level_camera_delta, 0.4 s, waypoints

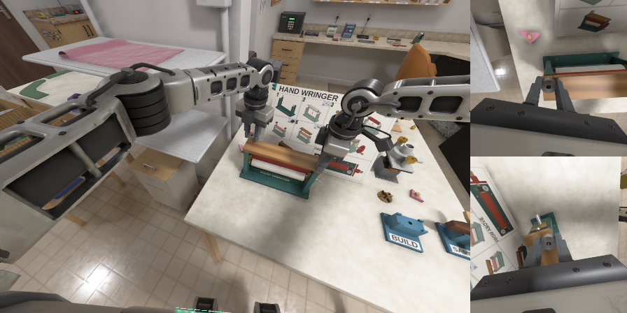R 256 370 304, 0 100 0, -47 0 -88, 26. L 59 370 431, 0 100 0, 78 0 -62, 27. Base. Head 4 48. Camera 544, 0 74 67, 100 0 0

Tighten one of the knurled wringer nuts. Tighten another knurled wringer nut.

R500500499500413500514 L500500500500414500513 B500500500
